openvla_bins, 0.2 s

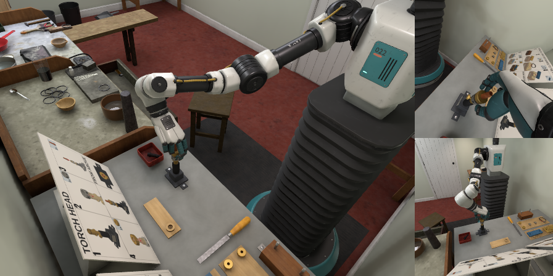R -107 40 894, -6 70 71, 64 58 -51, 39, tips 15 20 124, 24 74 126, 6 74 125, -10 40 66, -21 38 59. Base. Camera 828, 6 -70 -71

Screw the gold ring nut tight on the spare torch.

128 127 128 127 128 127 99 128 128 128 128 125 127 128 128 128 128 128 128 128 128 128 128 128 128
